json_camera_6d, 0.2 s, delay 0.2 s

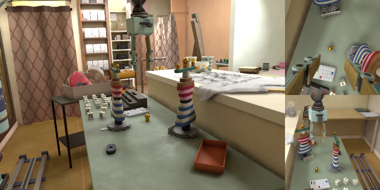R -1 -154 1172, 6 97 22, -85 16 -51, 68. Base. Camera 416, -4 -98 -22
{"arm": {"position": [-0.001, -0.154, 1.172], "rotation": [0.530, 0.153, -0.834, -0.846, 0.163, -0.508], "gripper": 0.068}, "base": [0.000, 0.000, 0.000]}

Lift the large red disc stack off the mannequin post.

{"arm": {"position": [-0.066, -0.206, 1.129], "rotation": [0.401, 0.179, -0.898, -0.915, 0.125, -0.384], "gripper": 0.068}, "base": [0.000, 0.000, 0.000]}
